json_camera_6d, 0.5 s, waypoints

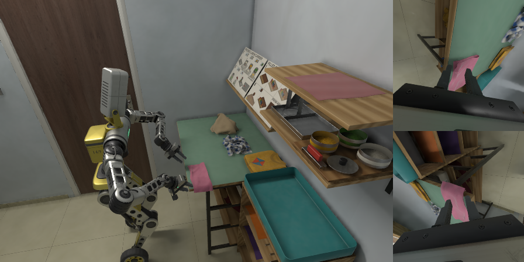R -47 337 1344, 64 35 68, -68 68 28, 32. L -95 199 1568, 73 64 24, 69 -67 -28, 32. Base. Camera 1826, -5 -85 -53
{"right": {"position": [-0.047, 0.337, 1.344], "rotation": [0.362, 0.646, -0.672, -0.681, 0.676, 0.283], "gripper": 0.032}, "left": {"position": [-0.095, 0.199, 1.568], "rotation": [0.020, -0.367, 0.930, 0.686, -0.672, -0.280], "gripper": 0.032}, "base": [0.000, 0.000, 0.000]}

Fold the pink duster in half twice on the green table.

{"right": {"position": [-0.047, 0.309, 1.326], "rotation": [0.277, 0.658, -0.700, -0.855, 0.501, 0.132], "gripper": 0.042}, "left": {"position": [-0.095, 0.167, 1.558], "rotation": [-0.053, -0.359, 0.932, 0.858, -0.494, -0.141], "gripper": 0.042}, "base": [0.000, 0.000, 0.000]}
